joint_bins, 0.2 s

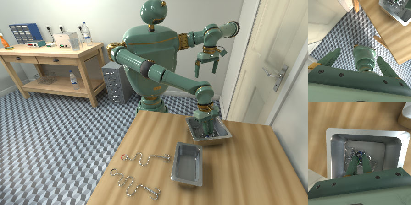R joints 97 -15 -111 28 116 -73 67, 674 47 42, 30 6 -95, -1 -100 -7, 15. L joints 124 47 -96 118 145 -112 107, 434 189 227, 0 0 -100, 0 -100 0, 110. Torso joints 252. Camera 1069 -379 585, -77 29 -56, 39 92 -5

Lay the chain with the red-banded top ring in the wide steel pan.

138 138 130 148 129 123 139 108 128 128 128 128 128 128 128 255 128
